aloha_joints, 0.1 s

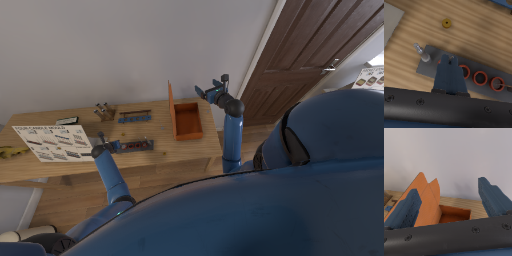R joints 18 -4 141 25 -66 163, 538 -279 1278, 96 8 -26, 8 -100 0, 94. L joints 17 8 83 15 -57 154, 601 322 927, 60 -4 -80, -8 -100 -1, 2. Torso joints 830. Base. Camera 92 -25 1739, 46 -18 -87, -37 -93 0
[0.291, 0.139, 1.444, 0.259, -0.990, 2.690, 0.02, 0.321, -0.067, 2.459, 0.429, -1.145, 2.844, 1.00, 0.830, 0.000, 0.000, 0.000]

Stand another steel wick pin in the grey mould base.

[0.291, 0.143, 1.409, 0.264, -0.960, 2.681, 0.00, 0.321, -0.067, 2.459, 0.429, -1.144, 2.844, 1.00, 0.830, 0.000, 0.000, 0.000]
